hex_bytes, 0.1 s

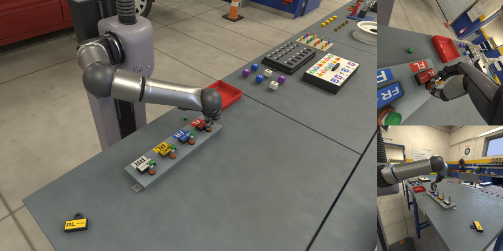R 101 621 688, -1 100 0, 36 1 93, 19, tips 13 23 104, 21 56 105, 5 54 105, -8 36 48. Base. Camera 1524, 3 68 74, 100 -4 0

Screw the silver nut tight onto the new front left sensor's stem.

8008008008067FD585B4D8008008008008008008008008008017F8816800800800
